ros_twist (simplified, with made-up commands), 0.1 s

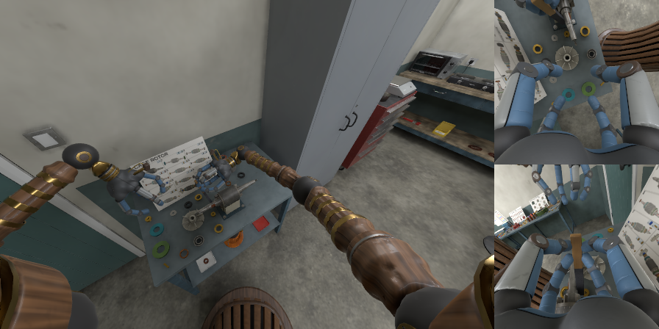R 610 235 226, -63 75 -21, 39 7 -92, 25, tips 0 -23 176, 22 2 175, 5 21 175, -20 -1 175. L 493 399 284, 0 -42 -91, -47 -80 37, 79, tips 0 49 179, 50 0 179, 0 -50 179, -49 0 179. Base. Head 0 46. Camera 118 4 895, 69 0 -72, 0 -100 0

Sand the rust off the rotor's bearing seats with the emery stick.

right_twist: {linear: {x: 0.000, y: 0.000, z: 0.006}, angular: {x: 0.00, y: 0.00, z: 0.00}}
right_gripper: {position: 0.009}
right_thumb: {thumb_x: 0.000, thumb_y: 0.000, thumb_z: 0.000}
right_index: {index_x: 0.000, index_y: 0.000, index_z: 0.000}
right_middle: {middle_x: 0.000, middle_y: 0.000, middle_z: 0.000}
right_ring: {ring_x: 0.000, ring_y: 0.000, ring_z: 0.000}
left_twist: {linear: {x: 0.000, y: 0.000, z: 0.000}, angular: {x: 0.00, y: 0.00, z: 0.00}}
left_gripper: {position: 0.080}
left_thumb: {thumb_x: 0.000, thumb_y: 0.000, thumb_z: 0.000}
left_index: {index_x: 0.000, index_y: 0.000, index_z: 0.000}
left_middle: {middle_x: 0.000, middle_y: 0.000, middle_z: 0.000}
left_ring: {ring_x: 0.000, ring_y: 0.000, ring_z: 0.000}
cmd_vel: {linear: {x: 0.000, y: 0.000}, angular: {z: 0.00}}
head: {pan: 0.00, tilt: 0.00}
